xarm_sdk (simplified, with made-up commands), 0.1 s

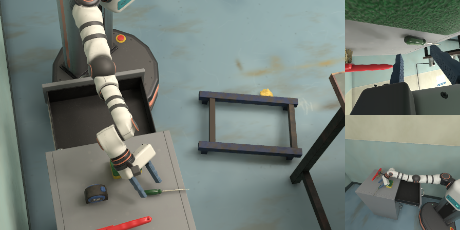R 653 -505 177, 77 -8 -63, -1 99 -13, 60. Camera 1008 -1023 1834, -25 42 -87, 75 65 10
arm.set_servo_cartesian([653.2, -505.1, 177.2, -168.3, 49.8, -170.4])
arm.set_gripper_position(532)

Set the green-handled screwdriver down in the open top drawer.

arm.set_servo_cartesian([657.2, -499.8, 160.1, -168.2, 49.8, -170.3])
arm.set_gripper_position(460)
